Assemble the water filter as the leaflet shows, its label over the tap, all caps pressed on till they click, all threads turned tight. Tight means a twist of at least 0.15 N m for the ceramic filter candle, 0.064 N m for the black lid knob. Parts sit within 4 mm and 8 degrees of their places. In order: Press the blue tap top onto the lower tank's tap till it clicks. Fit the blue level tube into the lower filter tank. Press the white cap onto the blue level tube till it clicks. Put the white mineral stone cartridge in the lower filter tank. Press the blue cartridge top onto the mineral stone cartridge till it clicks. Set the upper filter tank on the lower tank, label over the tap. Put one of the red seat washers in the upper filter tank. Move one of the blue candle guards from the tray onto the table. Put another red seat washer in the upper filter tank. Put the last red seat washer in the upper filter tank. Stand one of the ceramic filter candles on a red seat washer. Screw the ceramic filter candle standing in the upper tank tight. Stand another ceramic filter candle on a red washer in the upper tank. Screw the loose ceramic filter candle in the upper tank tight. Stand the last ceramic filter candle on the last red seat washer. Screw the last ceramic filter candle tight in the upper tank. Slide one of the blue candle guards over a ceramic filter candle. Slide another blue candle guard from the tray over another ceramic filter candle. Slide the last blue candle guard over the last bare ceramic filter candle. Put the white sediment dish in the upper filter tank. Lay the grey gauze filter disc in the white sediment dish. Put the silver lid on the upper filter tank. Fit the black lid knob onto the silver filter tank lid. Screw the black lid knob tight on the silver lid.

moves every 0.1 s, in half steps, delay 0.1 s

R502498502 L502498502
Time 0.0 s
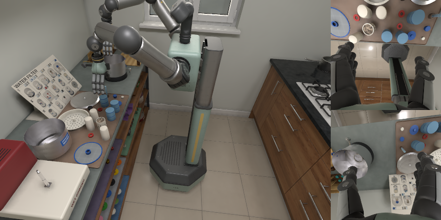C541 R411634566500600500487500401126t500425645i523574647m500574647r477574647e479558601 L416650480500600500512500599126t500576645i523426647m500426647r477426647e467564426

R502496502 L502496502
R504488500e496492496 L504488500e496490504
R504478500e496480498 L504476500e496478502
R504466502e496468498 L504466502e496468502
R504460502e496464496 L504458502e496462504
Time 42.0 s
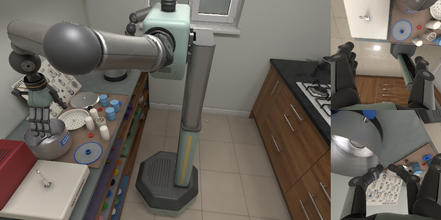C541 R420668603466590473563500422011t500485645i523599633m500513647r477603629e512573616 L398624382500600500511500599126t500576645i523426647m500426647r477426647e457537340

R478448430t500491500m500509500
R466466402
R457476384i500504496
R457484377t500498500
R459486377
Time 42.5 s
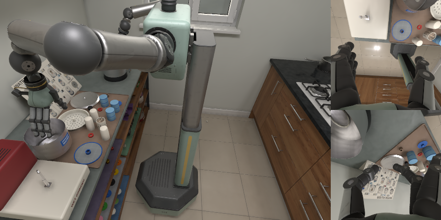C541 R411657580466590473563501422030t500475645i523598633m500523647r477603629e507573617 L398624382500600500510500599126t500576645i523426647m500426647r477426647e457537340

R459486377500498500500i500504496
R459484377e395496485
R461484379
R458484379
R459486377i500504496
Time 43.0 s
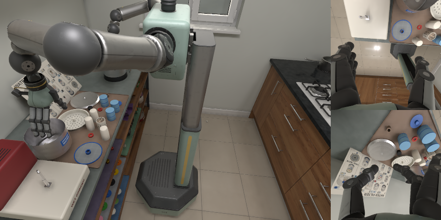C541 R399654546467590473563500423031t500474645i523598633m500524647r477603629e481573613 L398624382500600500511500599126t500576645i523426647m500426647r477426647e457537340

R460486379499500498500i500506494
R463486387e394492437 Le497498502
R468488401
R476488427i500504496
R487492453
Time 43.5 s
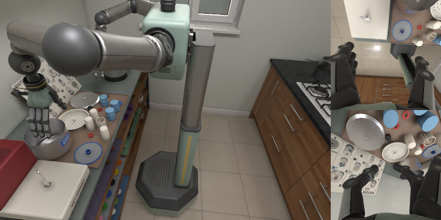C541 R388651516468591473564500423031t500474645i523599632m500524647r477603629e452572598 L398625381500600500511500599126t500576645i523426647m500426647r477426647e458537340

R494496477
hold
hold
Ri500504496
R503498501500498500500
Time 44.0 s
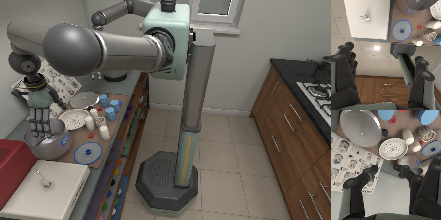C541 R386650511467591473563500423031t500474645i523598633m500524647r477603629e446572593 L398624381500600500511500599126t500576645i523426647m500426647r477426647e458537340

R503498501
hold
Ri500504496 B500497496
B500492489
B500487482
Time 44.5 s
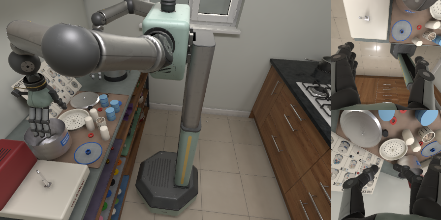C541 R387650512468591474563500423031t500474645i523598633m500524647r477603629e446572594 L397625382500600500511500599126t500576645i523426647m500426647r477426647e457537341

B500482475
Ri500504496 B500477468
B499473462
B499468455
B499464450
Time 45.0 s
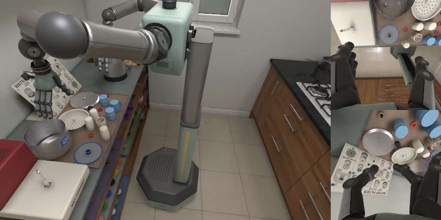C541 R394650540465591477554500416031t500474645i523598633m500524647r477603629e462572611 L390625410500600500523500597126t500576645i523426647m500426647r477426647e446537359

Ri500504496 B499460444
B498457440
B498454435
B497451431
Ri500504496 B497447425
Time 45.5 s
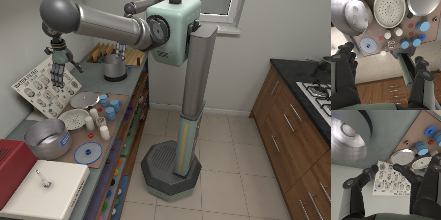C541 R418650589461591486533500406031t500474645i523597634m500524647r477603629e498572642 L384625463500600500545500589126t500576645i523426647m500426647r477426647e428537398

B497446424
B497444421
B496442419
Ri500504497 B496442418
B496441417
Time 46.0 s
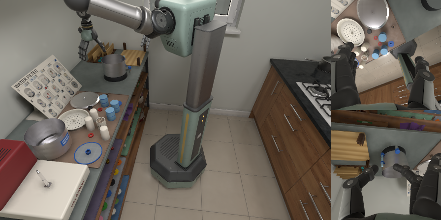C541 R466650643458591498504500400031t500474645i523597634m500524647r477603629e557572669 L396625533500600500569500572126t500576645i523426647m500426647r477426647e418537457

B496441416
Ri500504496 B496442418
B497442419
Ri500504497 B497444422
B497445422
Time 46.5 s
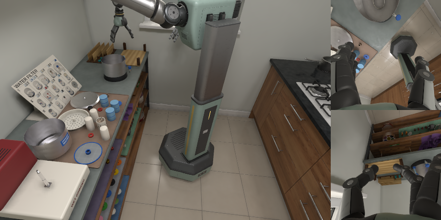C541 R531650681459591511473500404031t500474645i523599632m500524647r477603629e625572678 L430624599500600500588500547126t500576645i523426647m500426647r477426647e427537520

B497447425
Ri500501499 B497451430
B497452433
B498455437
B499460443
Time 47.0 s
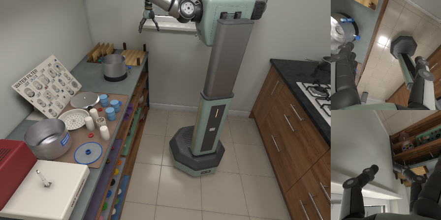C541 R594650696464591522447500415031t500474645i523602629m500524647r477603629e686572667 L475624645500600500598500521126t500576645i523426647m500426647r477426647e452537571

B499464448
B499468455
B499472461
B499476466
B500481473
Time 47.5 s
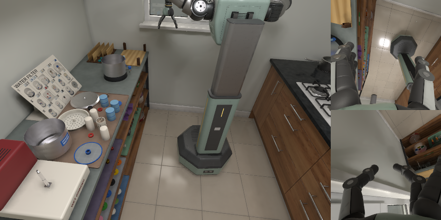C541 R637650697468591528433500426031t500474645i523602629m500524647r477603629e724572651 L510624667500600500600500503126t500576645i523426647m500426647r477426647e476537600

B500486480
B500491488
B500495494
hold
hold
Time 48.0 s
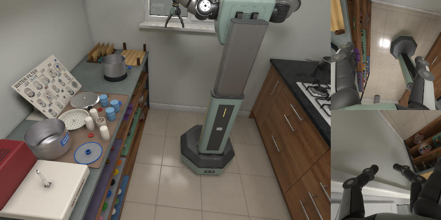C541 R650650696470591530429500430031t500474645i523602629m500524647r477603629e737572643 L522624673500600500600500498126t500576645i523426647m500426647r477426647e486537610

hold
hold
hold
hold
R502502496 L502500496
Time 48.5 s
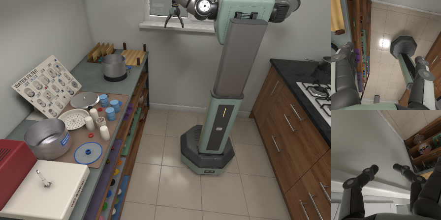C541 R650650696470591530429500430031t500474645i523602629m500524647r477603629e737572643 L521625673500600500600500498126t500576645i523426647m500426647r477426647e486537610

R501506497e498508501 L501506497e503506505
R501512497e498516501 L501514497e503514505
R501518497e498522501 L501520497e503520505
R501526497e498528501 L501524497e503524505
R502532499e497534502 L501530497e503530505
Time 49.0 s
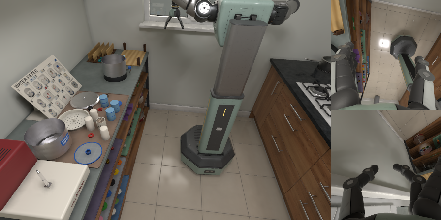C541 R650654695470591530429500430031t500474645i523602629m500524647r477603629e737575643 L521629673500600500600500498126t500576645i523426647m500426647r477426647e486541610

R502538499e498538501 L502536496e503536505
R501544497e498544501 L502544496e503540505
R501548497e498548501 L501548497e501542506
R501542497e498542501 L501542497e501538506
R501530497e498534501 L502532499e503532505
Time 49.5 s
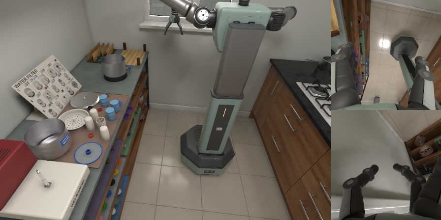C541 R650666696470591530429500430031t500474645i523602629m500524647r477603629e736586643 L521641673500600500600500498126t500576645i523426647m500426647r477426647e485551610

R502530496e498534501 L501530497e505532504
R502538496e498540501 L501536497e503538505
R501538497e498540501 L501536497e503538505
R500536500e498540501 L501536497e503536505
R502536499e498538501 L501536497e503534505
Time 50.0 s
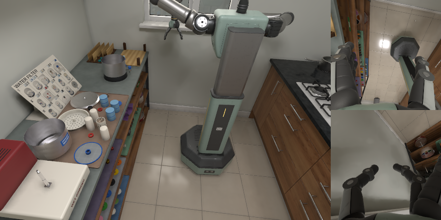C541 R650676696470591530429500430031t500474645i523602629m500524647r477603629e736596643 L521651673500600500600500498126t500576645i523426647m500426647r477426647e485561610

R501534497e498536501 L502534496e503534505
R502534496e498536501 L502534496e503536505
R501534497e498538501 L501534497e503536505
R501536497e498538501 L501534497e503534505
R501534497e498536501 L502532499e505532504
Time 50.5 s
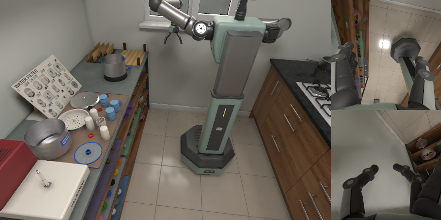C541 R650686695470591530429500430031t500474645i523602629m500524647r477603629e736606643 L521661673500600500600500498126t500576645i523426647m500426647r477426647e485572610

R502538499e498540501 L502536499e505536504
R502542499e498544501 L501542497e503542505
R501540497e498542501 L501542497e502542503
R501540497e498544501 L501540497e502542503
R501540497e498544501 L501538497e502540503
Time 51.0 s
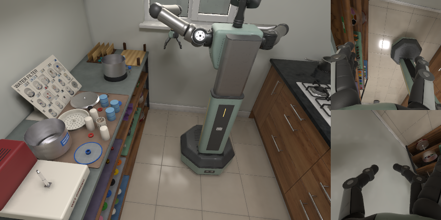C541 R650698696470591530429500430031t500474645i523602629m500524647r477603629e736617643 L521672673500600500600500498126t500576645i523426647m500426647r477426647e486583610

R502538499e498540501 L502538496e503538505
R502536499e498538501 L502536496e503538505
R501542497e498542501 L501540497e503540505
R501540497e498542501 L502540499e503540505
R501540497e498542501 L502540499e503540505
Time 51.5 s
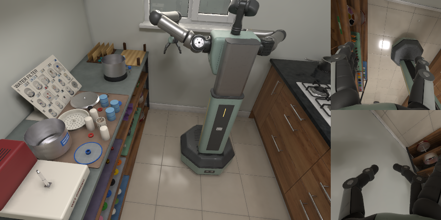C541 R650709695470591530429500430031t500474645i523602629m500524647r477603629e736629643 L522683673500600500600500498126t500576645i523426647m500426647r477426647e486594610

R502540499e498544501 L501540497e502540503
R502536499e498540501 L501534497e502536503
R501534497e498538501 L501534497e502536503
R501538497e498540501 L501538497e502538503
R502540499e498542501 L501540497e503538505
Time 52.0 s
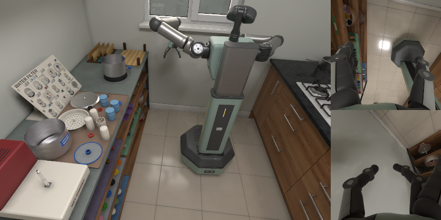C541 R650720695470591530429500430031t500474645i523602629m500524647r477603629e736640643 L522694673500600500600500498126t500576645i523426647m500426647r477426647e486605610

R502536499e498538501 L502536499e503536505
R501536497e498538501 L502536499e502536503
R501536497e498540501 L501536497e502538503
R501536497e498538501 L501534497e502536503
R501536497e498538501 L501536497e502536503
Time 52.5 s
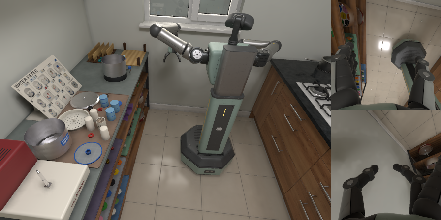C541 R650731696470591530429500430031t500474645i523602629m500524647r477603629e736651643 L522705673500600500600500498126t500576645i523426647m500426647r477426647e486616610

R502536499e498540501 L501536497e502536503
R502536499e498540501 L501536497e502536503
R502534499e498538501 L502534499e502536503
R501534497e498536501 L502534499e502536503
R501536497e498538501 L501536497e502536503
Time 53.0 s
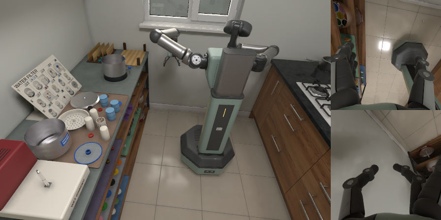C541 R650741696470591530429500430031t500474645i523602629m500524647r477603629e736661643 L522716673500600500600500498126t500576645i523426647m500426647r477426647e486626610

R501534497e498538501 L501534497e504534502
R502530499e498536501 L501528497e504534502
R502522499e498528501 L502520499e504528502
R502514499e498520501 L502514499e502520503
R501508497 L501508497
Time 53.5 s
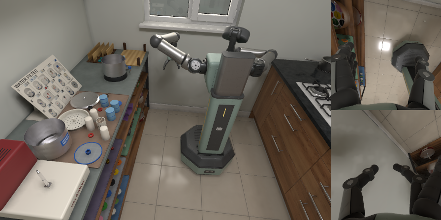C541 R650749695470591530429500430031t500474645i523602629m500524647r477603629e737671643 L522724673500600500600500498126t500576645i523426647m500426647r477426647e486636610

hold
hold
hold
R500500500
R500504500e498506501 L502502499e504502502
R501510497e498512501 L502508499e504508502
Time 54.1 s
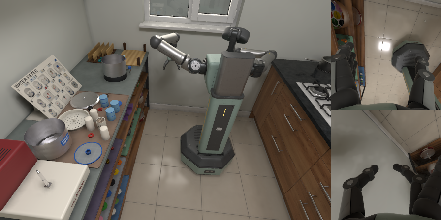C541 R650750696470591530429500430031t500474645i523602629m500524647r477603629e736672643 L522725673500600500600500498126t500576645i523426647m500426647r477426647e486637610

R501516497e498518501 L501516497e502516503
R502520499e498524501 L501522497e502522503
R502528499e498530501 L501528497e502528503
R502534499e498536501 L502532499e502534503
R500540500e498542501 L502538499e502540503
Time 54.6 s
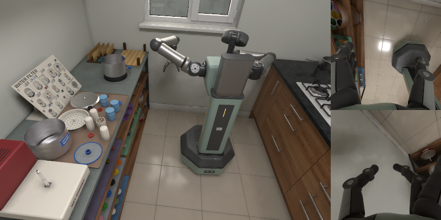C541 R650756695470591530429500430031t500474645i523602629m500524647r477603629e736677643 L522731673500600500600500498126t500576645i523426647m500426647r477426647e486643610

R501544497e498546501 L499544498e502544503
R501550497e498550501 L499550498e500546504
R501550497e498548501 L501550497e501546506
R500546500e498546501 L502546499e501542506
R502538499e498542501 L502540499e502538503
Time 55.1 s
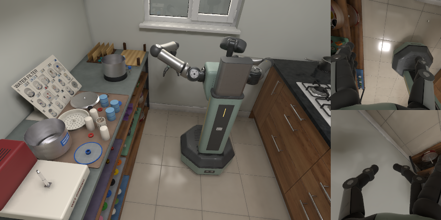C541 R650770695470591530429500430031t500474645i523602629m500524647r477603629e736690643 L522744673500600500600500498126t500576645i523426647m500426647r477426647e486655610

R501538497e498540501 L501538497e502538503
R501536497e498538501 L501534497e502538503
R500536500e498538501 L501534497e502538503
R502538499e498540501 L501536497e502538503
R501536497e500540500 L500536500e502536503
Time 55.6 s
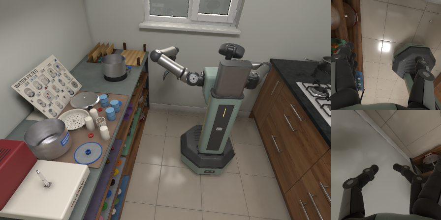C541 R650781696470591530429500430031t500474645i523602629m500524647r477603629e736700643 L522755672500600500600500498126t500576645i523426647m500426647r477426647e486666610

R501534497e500538500 L500536500e502536503
R502536499e498538501 L501536497e502536503
R500536500e498538501 L501536497e502536503
R500536500e498538501 L502536499e502536503
R501538497e498540501 L502536499e502538503
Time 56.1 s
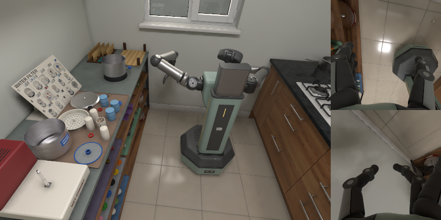C541 R650791695470591530429500430031t500474645i523602629m500524647r477603629e736711643 L522766673500600500600500498126t500576645i523426647m500426647r477426647e486676610

R501538497e500540500 L502536499e502538503
R502538499e498540501 L501536497e502538503
R500536500e498540501 L499536498e502538503
R500538500e498540501 L499538498e502538503
R501538497e498538501 L502538499e502536503
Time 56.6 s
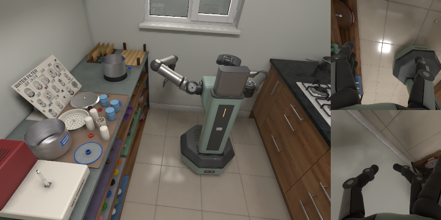C541 R650802695470591530429500430031t500474645i523602629m500524647r477603629e736722643 L521776673500600500600500498126t500576645i523426647m500426647r477426647e486687610

R501536497e500538500 L502536499e502536503
R502532499e500536500 L501532497e501536502
R502534499e498538501 L501532497e501536502
R500534500e498538501 L500534500e502536503
R500536500e498538501 L500536500e502536503
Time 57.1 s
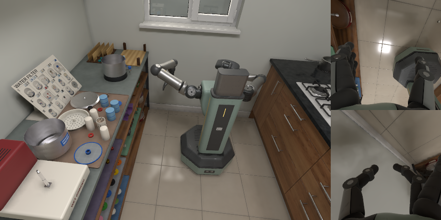C541 R650812695470591530429500430031t500474645i523602629m500524647r477603629e736732643 L522786672500600500600500498126t500576645i523426647m500426647r477426647e486697610

R499536498e498538501 L502536499e502536503
R501534497e500538500 L502534499e502536503
R502538499e500540500 L501536497e502538503
R502538499e498538501 L499536498e501536502
R500538500e498540501 L500538500e502536503
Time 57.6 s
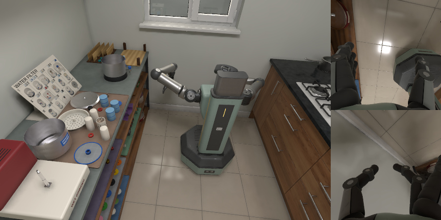C541 R650823695470591530429500430031t500474645i523602629m500524647r477603629e736742643 L522797672500600500600500498126t500576645i523426647m500426647r477426647e486708610

R499534498e498538501 L502534499e502536503
R501536497e498538501 L501534497e501538502
R502534499e500538500 L501534497e501538502
R500536500e500540500 L500538500e502538503
R500538500e498540501 L500538500e502538503
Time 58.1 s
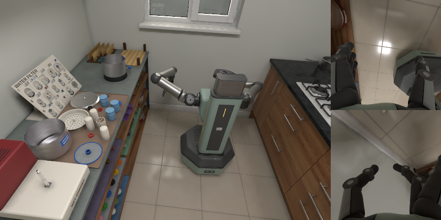C541 R650833695470591530429500430031t500474645i523602629m500524647r477603629e736753643 L522807673500600500600500498126t500576645i523426647m500426647r477426647e486718610

R500538500e498540501 L502538499e502538503
R502538499e500540500 L501536497e501538502
R501536497e500538500 L499536498e501536502
R499534498e498536501 L500534500e501536502
R500534500e498538501 L502532499e504536502
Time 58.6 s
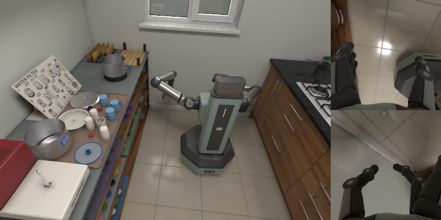C541 R650843695470591530429500430031t500474645i523602629m500524647r477603629e736763643 L522818673500600500600500498126t500576645i523426647m500426647r477426647e486729610

R500528500e500536500 L502526499e503536501
R502520499e500528500 L501520497e503528501
R502514499e500518500 L499516498e501518502
R500508500 L500508500e502508503
hold
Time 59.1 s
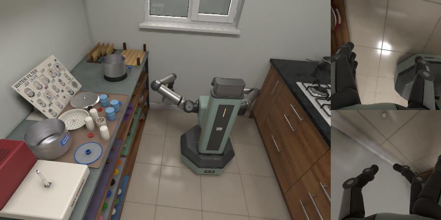C541 R650850695470591530429500430031t500474645i523602629m500524647r477603629e737771643 L521824673500600500600500498126t500576645i523426647m500426647r477426647e486737610

hold
hold
hold
R502512499
R501526497
R501550497
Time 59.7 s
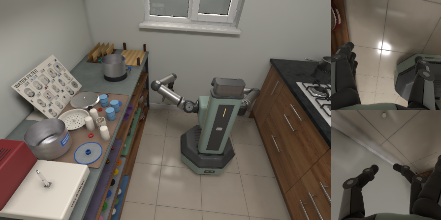C541 R650851695470591530429500430031t500474645i523602629m500524647r477603629e736773643 L522824673500600500600500498126t500576645i523426647m500426647r477426647e486737610

R501574497
R501596497
R501610497e488558500
R502618496e487558498
R502620496e485560497
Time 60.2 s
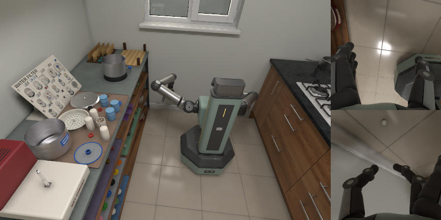C541 R650873695471591529429500430031t500474645i523602629m500524647r477603629e735784643 L522824673500600500600500498126t500576645i523426647m500426647r477426647e486737610

R502618496e482562496
R501616497e477562497
R501602497e476558495
R500582496e479544496
R501558497e483530498
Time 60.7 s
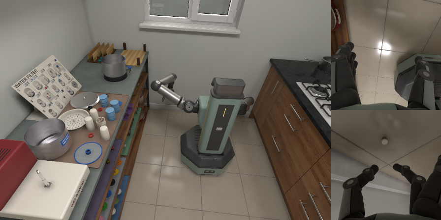C541 R650905694471591529429500429031t500474645i523602629m500524647r477603629e729800643 L522825673500600500600500498126t500576645i523426647m500426647r477426647e486737610

R502534499
R502514499
R499504498
hold
hold
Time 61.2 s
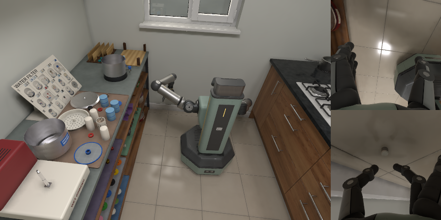C541 R651914694470591530429500429031t500474645i523602629m500524647r477603629e727805642 L522825673500600500600500498126t500576645i523426647m500426647r477426647e486737610

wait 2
R503518501
R504536500
R505546497
R505544497
R502532499
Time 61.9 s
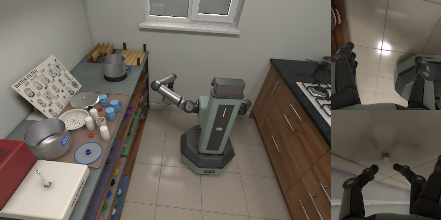C541 R651920694471591530429500429031t500474645i523602629m500524647r477603629e725809642 L522825673500600500600500498126t500576645i523426647m500426647r477426647e486737610

R502518499
R502506499
hold
Rt500502500m500498500
Rt500505500m500494500
Rt500509500m500491500
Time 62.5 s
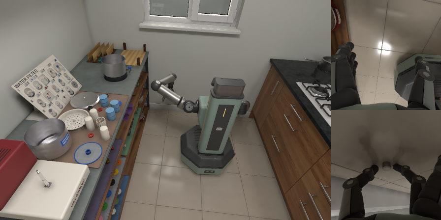C541 R652925693471591530429500429031t500474645i523602629m500523647r477603629e723811641 L522825673500600500600500498126t500576645i523426647m500426647r477426647e486737610

Rt500511500m500495500
Rt500505500m500495500
Rt500506500m500495500
Rt500504498m500493497
Rt500513495i500496504m500482492r500497502
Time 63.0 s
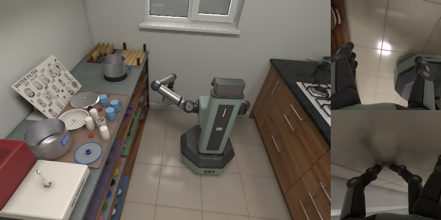C541 R652925694471591530429501429018t500481646i523602629m500516647r477603629e723811641 L522825673500600500600500498126t500576645i523426647m500426647r477426647e486737610

Rt500520490i500494505m500472485r500494505
Rt500522489i500494505m500471484r500494505
Rt500522490i500494505r500494505
Rt500515494i500494505m500478490r500494505
Rt500509497i500493505m500486495r500493505
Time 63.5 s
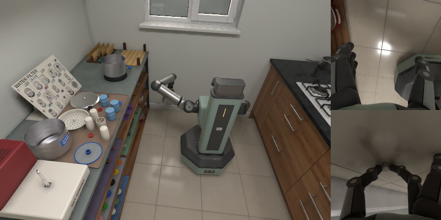C541 R652925693471591530429500429013t500483644i523596634m500514646r477597634e723811641 L522825673500600500600500498126t500576645i523426647m500426647r477426647e486737610

Ri500494504r500493505
hold
Rt500512495i500496502m500481491r500496503
R500492500t500515494i500495503m500478489
R500482500i500495503r500499500
